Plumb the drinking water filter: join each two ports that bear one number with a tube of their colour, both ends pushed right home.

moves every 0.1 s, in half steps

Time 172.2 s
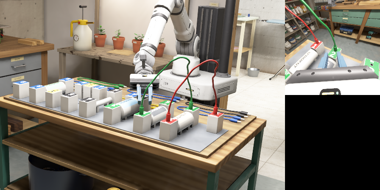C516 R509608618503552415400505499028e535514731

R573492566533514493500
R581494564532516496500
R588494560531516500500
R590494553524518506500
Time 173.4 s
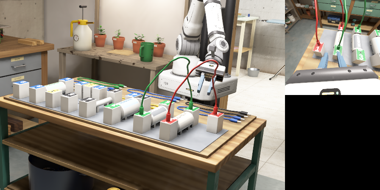C516 R567602638469562428406490532028e574498744

R562496438463506501500
R539502436467506500500
R518506442473504499500
R504506460483502498500
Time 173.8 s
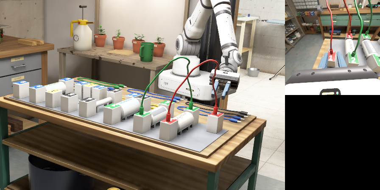C516 R576602627466546418407497537028e582507734

R496504478
R496500493498500499500
R499500498
hold
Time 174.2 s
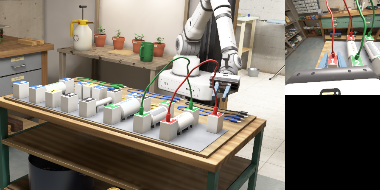C516 R576603623466541416407500538028e582509732

hold
R495506489
R490510476
R488514470
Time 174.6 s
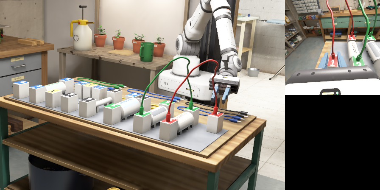C516 R575605619466542416407500538028e581510730

R489512472
R488510478498500501500
R491506482
R496504491
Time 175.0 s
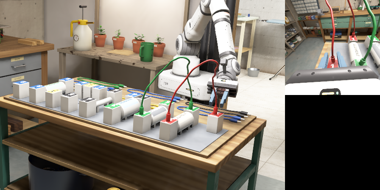C516 R572607615466541415407501538028e581514727

hold
hold
R500500500500500500472
hold
hold
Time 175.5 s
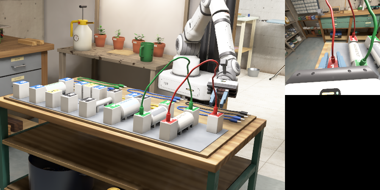C516 R572607615466541415407501538022e580514726

hold
hold
hold
hold
hold
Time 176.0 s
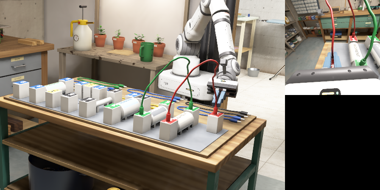C516 R572607615466541415407501538008e580514726

R500518500504502499500
R501532502509502496500
R501544502511500495500
R501554502513498495500
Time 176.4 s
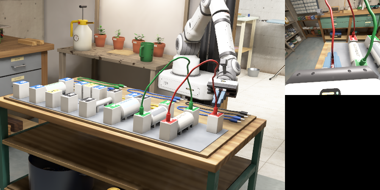C516 R572607615465541416408501538008e581515726

R501556502
R501548502
R500526500508500498500
R500504500502500501500
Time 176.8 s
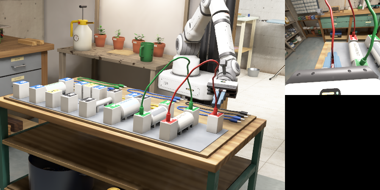C516 R572607615466541416408501538008e581515726

R500500500501500502500
R500498500
hold
hold
R500498500500500500520
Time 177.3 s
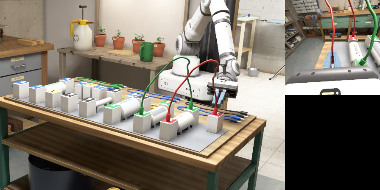C516 R572607615465541416408501538008e581514726

hold
hold
hold
hold
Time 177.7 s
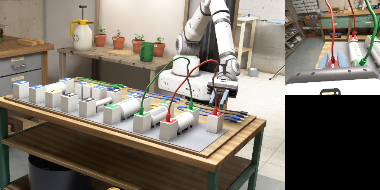C516 R572607615465541416408501538028e581514726

hold
R501500504
R504496509
R507488525
R510480547502504501500
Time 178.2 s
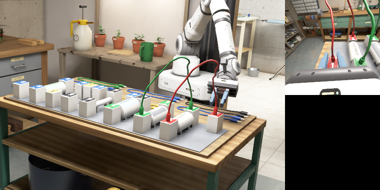C516 R573606617465541416408501538028e581513728

R500478570509508502500
R480480588514514505500
R458486598520520505500
R442492600524526504500
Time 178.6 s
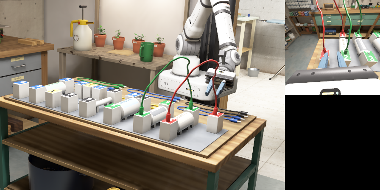C516 R569602634457547423412494546028e581503738

R431498601526528504500
R427502600525530502500
R425502598527532499500
R425504594526532497500
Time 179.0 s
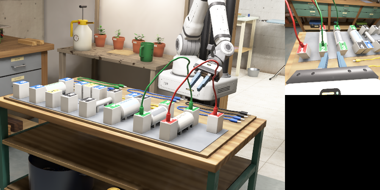C516 R554602655442559444423483562028e576496747

R427506592525530493500
R429506591525532491500
R432504588524532490500
R436506585523532486500
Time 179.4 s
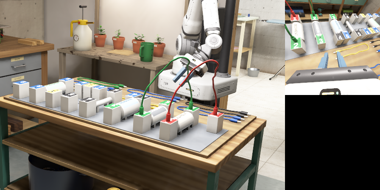C516 R539603674436570468437475573028e570491754

R436508581521532484500
R440508578518532483500
R444508577518530483500
R447506574516530481500
